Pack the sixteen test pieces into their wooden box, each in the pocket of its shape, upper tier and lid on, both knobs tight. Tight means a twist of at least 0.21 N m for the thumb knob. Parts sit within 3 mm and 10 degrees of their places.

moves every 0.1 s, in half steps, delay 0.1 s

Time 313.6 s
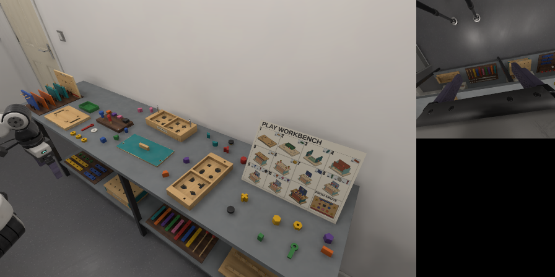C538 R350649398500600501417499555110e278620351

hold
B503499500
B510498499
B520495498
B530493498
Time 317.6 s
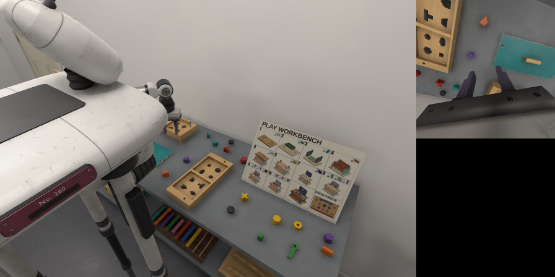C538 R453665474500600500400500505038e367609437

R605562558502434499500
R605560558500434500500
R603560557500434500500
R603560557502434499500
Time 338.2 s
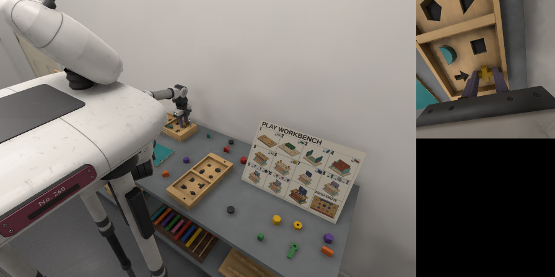C538 R458699541500600500563500577031e406624468

R500500500498500500507
R500500500500500500500
hold
hold
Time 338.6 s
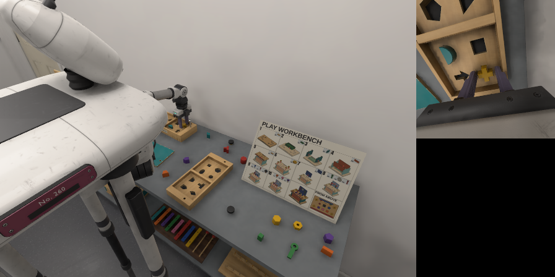C538 R458699541500600500564500577042e406624468

hold
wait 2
R500492500
R500478500
R502450499
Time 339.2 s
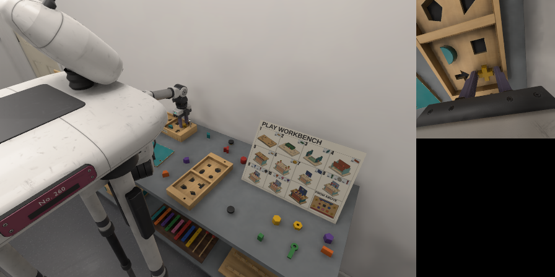C538 R458698541500600500563500577038e406623468

R503426495
R514416479500504500500
R526420461500506500505
R539440438500508500500
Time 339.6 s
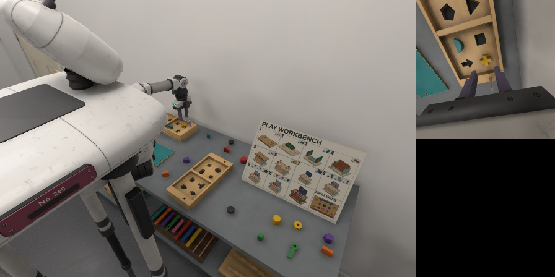C538 R460682538500600500565500576038e405616467

R549460420498510500500
R558482410498512500500e486478488
R561494406498514500500e490486491
R563500407498514500500e499488496
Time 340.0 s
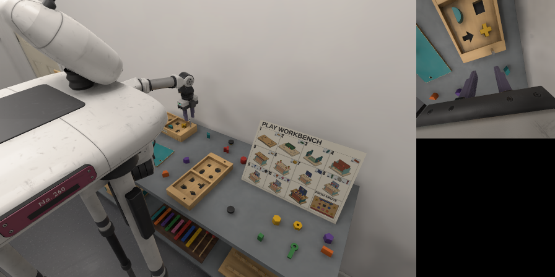C538 R473675518500600500572500570040e401607463

R563500407498514500500e506488500
R563502407500514500500
R565500407500514500500
R567500408498514500500
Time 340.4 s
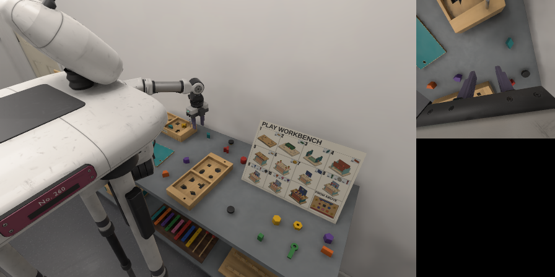C538 R484675500500600501578500563043e402604463

R566500410498514500500
R564500411498512500500
R565500409498512500500
R566500410500514500500
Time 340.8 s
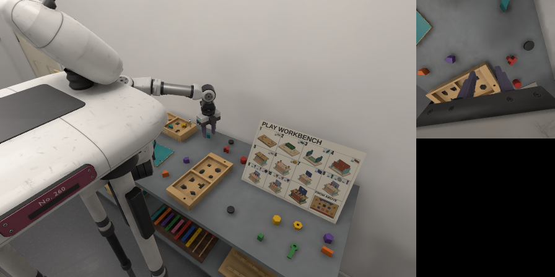C538 R499675480500600500584500555043e409602465

R568500412500514500500
R568500412498514500500e564502514
R568500412498514500500e573510514
R570500413500514500500e580530518
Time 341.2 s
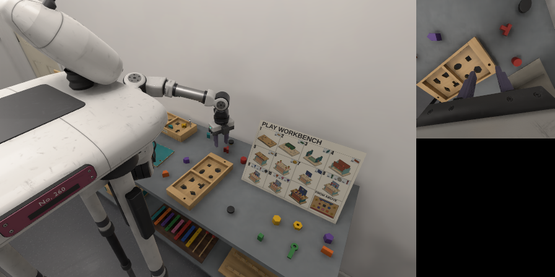C538 R513675461500600500589500546043e422600467

R570500413500514500500e583530515
R569502415500514500500e587516506
R569502416500512500500
R571506415500512500500
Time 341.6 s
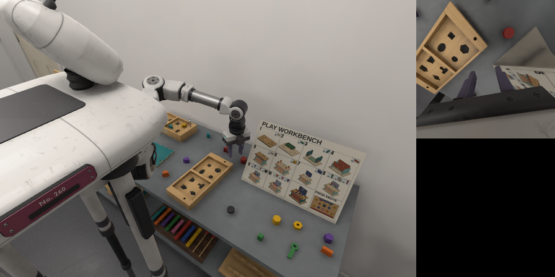C538 R529675441500600500593500536043e441605470

R571510415498514500500
R573516417498514500500
R573518417500514498500
R573520416500514498500
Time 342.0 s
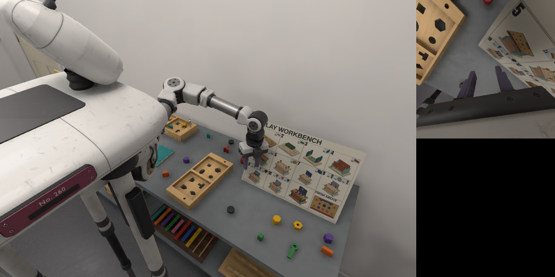C538 R544678423499600500596501527043e463606466

R575522416500514500500
R575522418500512500500
R575520418500512498500
R576520420500514498500
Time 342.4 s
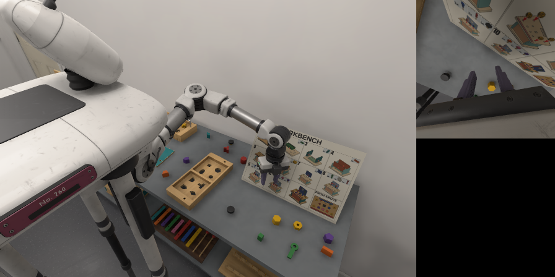C538 R561682404499600500599501517043e485609457

R576522420500514498500
R579522419499514498500
R579522419499514498500
R580520421500514498500
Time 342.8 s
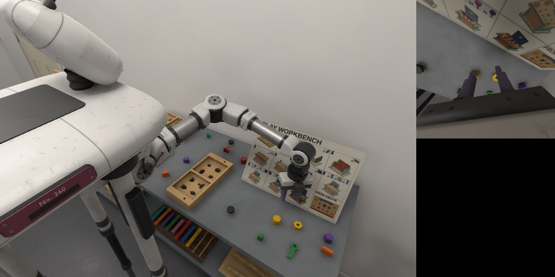C538 R577687387500600500600500506043e503614442

R580520421500514498500
R580520423500514498500
R579520427500512498500
R571516433500512498500
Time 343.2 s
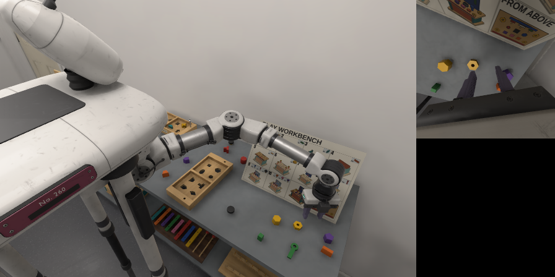C538 R594691369499600500600501496043e518621422

R562514444500510498500
R545510462500506498500
R528506478500504498500
R515502491
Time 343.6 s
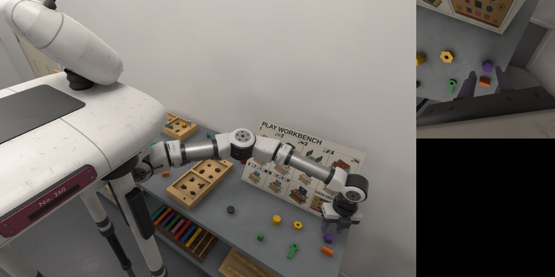C538 R605694358499600500600501490043e525627401

hold
R502500500
hold
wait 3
R500506500500498500500
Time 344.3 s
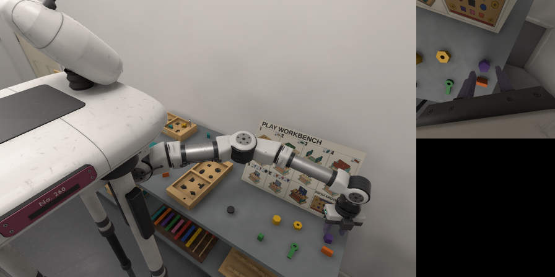C538 R606695357500600500599500489043e526627398

R500516500500496500500
R498528501498496500500
R498534501498496500500
R500534502
